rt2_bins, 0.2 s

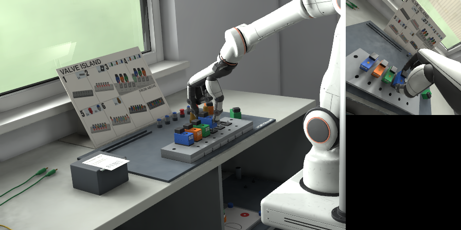R 509 -42 94, 3 -6 -100, 100 -1 3, 31, tips 22 30 176, 22 100 178, 9 64 89, -14 61 79, -31 59 72. Base. Camera -564 1422 656, 61 -74 -29, -78 -62 -8

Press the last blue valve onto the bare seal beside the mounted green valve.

0 127 128 128 127 130 130 226 128 128 128 128 128 128 128 128 128 128 128 128 128 128 128 128 128 128
